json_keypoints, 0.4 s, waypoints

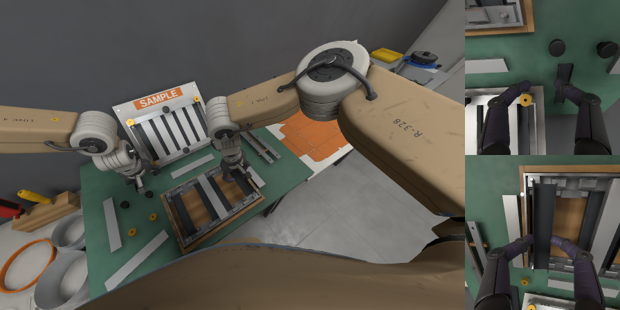R 369 -66 67, 2 -14 -99, -42 90 -14, 25, tips 0 -22 145, 0 20 146. L 414 275 64, 27 12 -95, -41 91 0, 38, tips 0 28 146, 0 -27 147. Base. Camera 90 -8 597, 58 -8 -81, -14 -99 0
{"right": {"points": [367.3, -48.5, 185.9, 378.7, -85.9, 70.3, 359.7, -45.4, 64.1], "thumb": [0.0, -21.6, 145.5], "index": [0.0, 20.3, 145.9]}, "left": {"points": [381.1, 260.6, 178.7, 401.8, 301.7, 64.1, 425.8, 248.8, 64.2], "thumb": [0.0, 27.7, 146.4], "index": [0.0, -27.0, 146.5]}, "base": [0.0, 0.0, 0.000]}

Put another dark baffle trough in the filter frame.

{"right": {"points": [367.3, -48.9, 185.9, 375.4, -79.6, 69.1, 362.8, -52.3, 65.0], "thumb": [0.0, 4.2, 133.8], "index": [0.0, -15.9, 126.9]}, "left": {"points": [404.8, 332.4, 158.0, 436.6, 379.7, 48.5, 461.1, 326.9, 48.2], "thumb": [0.0, 27.5, 145.9], "index": [0.0, -26.3, 146.4]}}
